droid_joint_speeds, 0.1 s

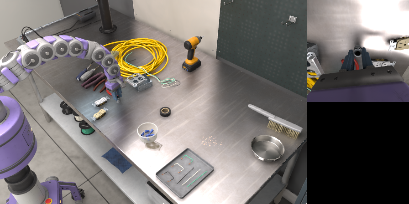R joints 2 23 -13 13 10 18 -111, 648 161 41, 1 1 -100, -80 -60 -2, 25. Torso joints 212. Base. Camera 589 -1196 1178, 14 73 -67, 97 -25 -7

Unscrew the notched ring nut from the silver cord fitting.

[0.29, 0.02, -0.22, -0.06, 0.08, 0.05, -1.76, 1.00, 0.000, 0.000, 0.000, 0.00]
